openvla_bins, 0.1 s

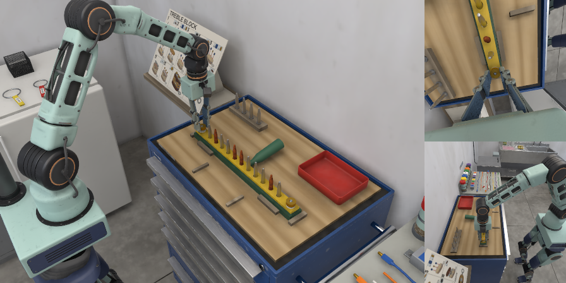R -36 -63 1405, 6 78 63, -79 42 -45, 25. Base. Camera 905, -6 -78 -63

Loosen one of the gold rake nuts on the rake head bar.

128 128 128 125 92 99 0 128 128 128
